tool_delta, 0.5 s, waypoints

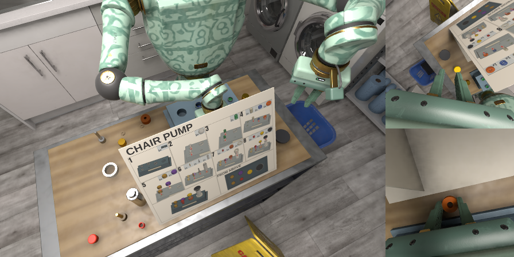R 53 703 382, 5 99 -11, -91 0 -41, 32. L 279 473 345, -1 100 0, -93 -1 36, 24. Base. Camera 729, -3 87 49, 100 3 0

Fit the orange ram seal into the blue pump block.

R501502468500500500499 L500500500 B500500500
